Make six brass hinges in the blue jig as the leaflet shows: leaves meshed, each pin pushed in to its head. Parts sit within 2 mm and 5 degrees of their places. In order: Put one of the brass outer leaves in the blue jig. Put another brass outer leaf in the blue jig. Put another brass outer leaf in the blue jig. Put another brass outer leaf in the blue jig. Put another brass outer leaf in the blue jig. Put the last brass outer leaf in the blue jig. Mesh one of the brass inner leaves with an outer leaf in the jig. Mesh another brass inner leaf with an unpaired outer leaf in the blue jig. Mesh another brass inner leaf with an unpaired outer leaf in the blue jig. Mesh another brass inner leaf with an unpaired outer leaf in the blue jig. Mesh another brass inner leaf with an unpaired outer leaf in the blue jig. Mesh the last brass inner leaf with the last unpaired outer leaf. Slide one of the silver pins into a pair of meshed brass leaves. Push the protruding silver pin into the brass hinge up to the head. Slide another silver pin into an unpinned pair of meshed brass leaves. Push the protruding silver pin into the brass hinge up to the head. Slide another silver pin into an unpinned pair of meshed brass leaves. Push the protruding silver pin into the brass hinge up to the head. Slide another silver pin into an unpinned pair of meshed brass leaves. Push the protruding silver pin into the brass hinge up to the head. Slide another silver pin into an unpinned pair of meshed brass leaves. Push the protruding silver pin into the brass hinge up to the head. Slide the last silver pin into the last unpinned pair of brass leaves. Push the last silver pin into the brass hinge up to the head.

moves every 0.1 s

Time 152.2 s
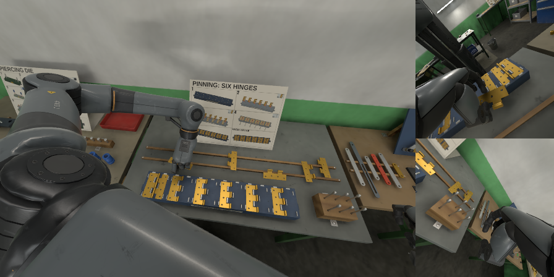C553 R634624261532594491528500596006t517530608i525562609m506544575r487541566e606527170 L473643321493600502517500598010t517473608i525437609m506455564r487458557e412559321 E526554

L502499494500481500500
L502499494500481500500
L502500493500481499500
L502501493500481499500
L502501493500481500500
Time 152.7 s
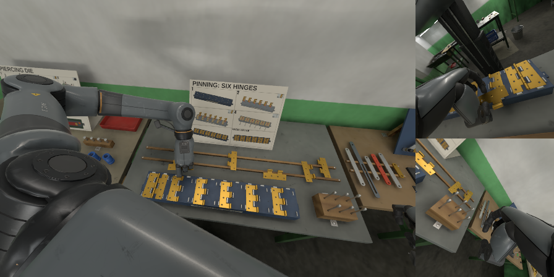C553 R634624261532594491528500596006t517530608i525562609m506544575r487541566e606527170 L474643318493600499485499599010t517473608i525437609m506455564r487458557e406557316 E526554

L502501493500481500500
L502501493500481500500
L502501493500481499500
L502502493500481499500
L501503493500481500500
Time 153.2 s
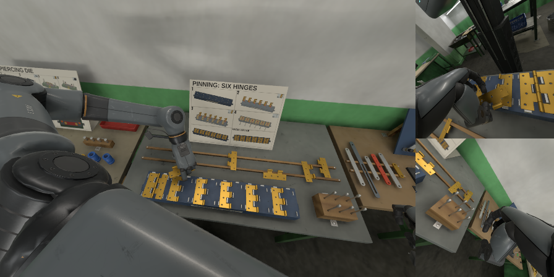C553 R634624261532594491528500596006t517530608i525562609m506544575r487541566e606527170 L476644314494600497448500586010t517473608i525437609m506455564r487458557e400554311 E526554

L502503493500481500500
L502503493500481500500
L502503493500481500500
L501504493501481500500
L501504493501481499500
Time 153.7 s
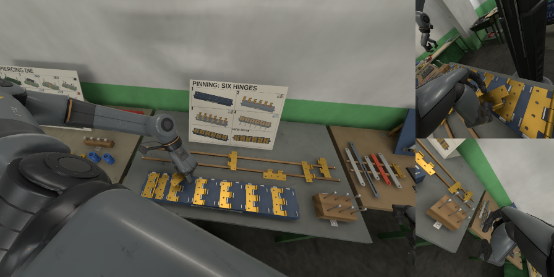C553 R634624261532594491528500596006t517530608i525562609m506544575r487541566e606527170 L477646310495600495422499562010t517473608i525437609m506455564r487458557e395550306 E526554

L502504493500481499500
L502505493500481500500
L502506493500481500500
L501506493500481500500
L502506492500481500500
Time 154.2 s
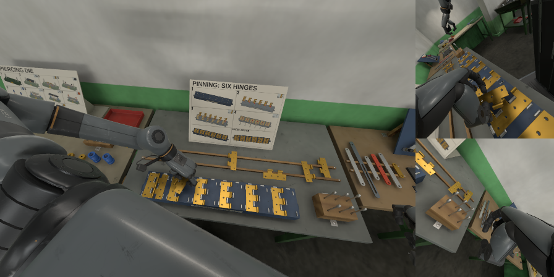C553 R634624261532594491528500596006t517530608i525562609m506544575r487541566e606527170 L478649306497600493405499531010t517473608i525437609m506455564r487458557e392547302 E526554

L502506493501481500500
L502506493501482500500
L502505494500484500500
L501505495500487500500
L501503497500492499500
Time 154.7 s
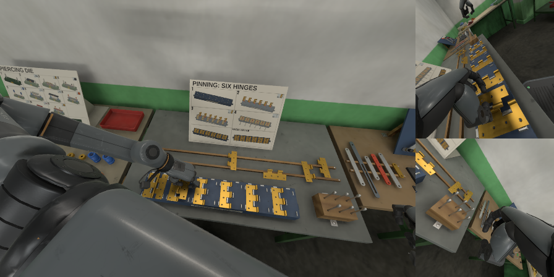C553 R634624261532594491528500596006t517530608i525562609m506544575r487541566e606527170 L479652303499600493400499500010t517473608i525437609m506455564r487458557e391546300 E526554

L501501498500496499500
hold
hold
hold
hold
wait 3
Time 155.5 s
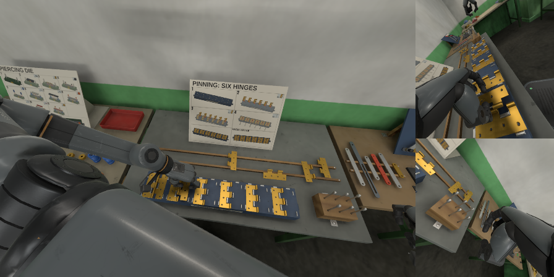C553 R634624261532594491528500596006t517530608i525562609m506544575r487541566e606527170 L479652303500600493400500496010t517473608i525437609m506455564r487458557e391546300 E526554

L500503499501500501500
L500505499
L500506499500501501500
L499506499
L499505499
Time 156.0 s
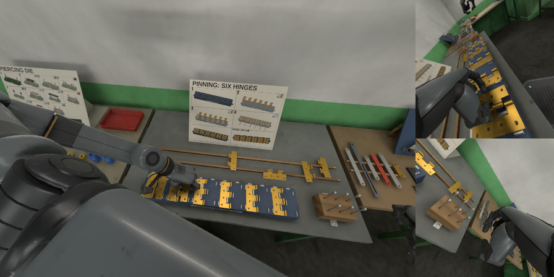C553 R634624261532594491528500596006t517530608i525562609m506544575r487541566e606527170 L479655302499600493400499497010t517473608i525437609m506455564r487458557e392547301 E526554

L500503500
hold
hold
hold
Lt500497499i500504499
Lt499500500i500501500
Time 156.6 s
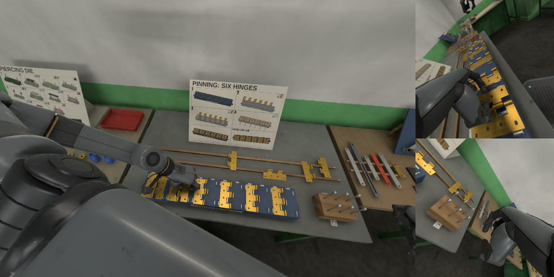C553 R634624261532594491528500596006t517530608i525562609m506544575r487541566e606527170 L479655302499600493400498497010t517473608i525437610m506455564r487458557e392548302 E526554

L500501500t500501500i500499500
Lt500502500i500498499
Lt500504501i500497500
L500501500t500504501i500497500
Lt500504501
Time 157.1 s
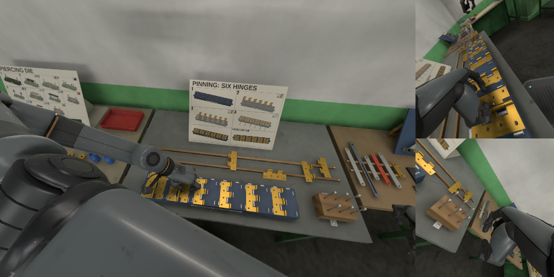C553 R634624261532594491528500596006t517530608i525562609m506544575r487541566e606527170 L479655302499600494400498497013t518474607i526433609m506455564r487458557e392548302 E526554

Lt500505501
hold
Lt500504501
hold
Lt499504502
hold
R499500502500502500500t500495500i500506500 L499500500
R499500504500503500500t500493500i501507500 L499498500
